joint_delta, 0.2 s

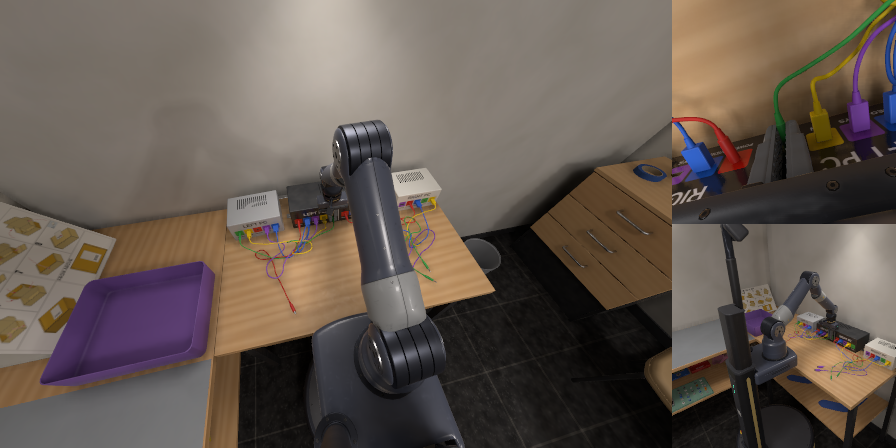R joints -4 59 74 0 47 3, 584 35 52, 1 0 -100, -2 100 0, 8. Torso joints 552. Base. Head -12 53. Camera 12 139 770, 59 -12 -79, -20 -98 0

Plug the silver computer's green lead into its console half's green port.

R500503494500496499493 B500500500
